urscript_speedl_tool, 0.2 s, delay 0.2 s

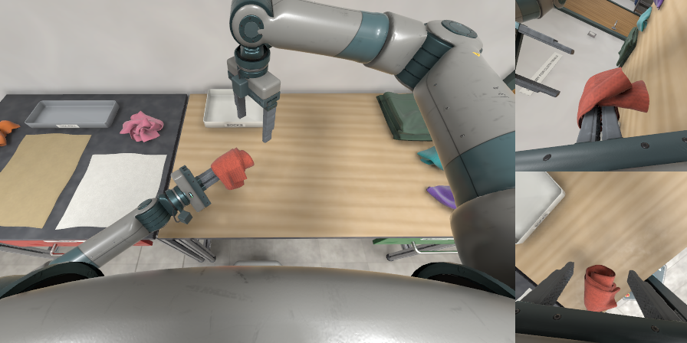R -10 435 398, 0 100 -1, 63 -1 -78, 101. L -78 542 343, 78 0 63, 34 85 -41, 4. Base. Head 0 60. Camera 1509, 0 87 50, 100 0 0

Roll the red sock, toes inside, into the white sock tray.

speedl(in_tool([-0.024, -0.018, 0.026, -0.36, 0.00, -0.02]), a=5) # right
rq_move(51) # right
speedl(in_tool([0.000, 0.000, 0.000, 0.00, 0.00, 0.00]), a=5) # left
rq_move(255) # left
set_base([0.000, 0.000, 0.00])
set_head([0.00, 0.00])
